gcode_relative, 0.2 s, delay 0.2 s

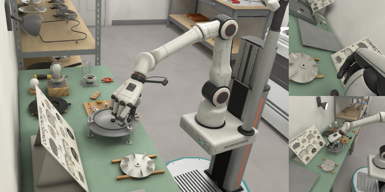R 622 78 134, 20 5 -98, 77 61 19, 18, tips 24 39 155, 24 95 156, 9 61 105, -14 57 94, -31 55 84. Base. Camera 1146 1112 919, -44 -76 -48, -88 47 8

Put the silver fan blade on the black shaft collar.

G91 G1 X0.1 Y42.2 Z-17.5 A-0.6 B3.7 C5.3 S18.0
